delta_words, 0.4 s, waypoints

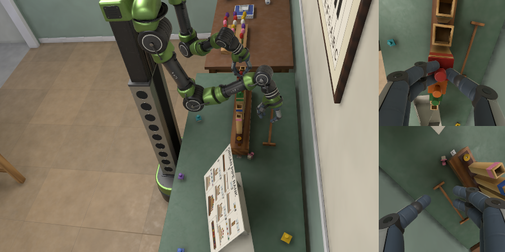R 200 1168 1004, -14 99 5, -75 -14 65, 34, tips 0 -26 145, 12 25 146, -12 25 147. L 110 1130 1292, 2 100 0, 99 -2 -14, 8, tips 0 13 145, 12 -12 146, -12 -12 146. Base. Camera 1481, -11 76 64, 99 14 0

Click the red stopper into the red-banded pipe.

R right 0t500500500i500500500m500501500 L left 1 down 16 away 1 tipaway 0 close 8t500494497i500505499m500504499 B500500500
